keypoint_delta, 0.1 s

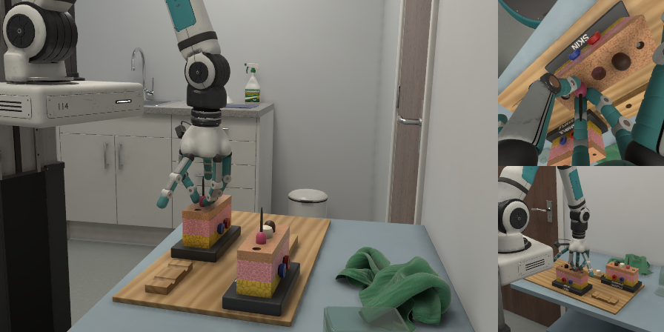R -87 266 1033, -3 100 5, 95 5 -30, 13, tips 0 -15 147, 112 -36 129, 8 11 147, -9 11 146, -112 -36 129. Camera 1170, 0 19 98, 100 -2 0

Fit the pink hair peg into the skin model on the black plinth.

R500502500511501497488500504t500506497i500499499m497496498r504495497l500501500
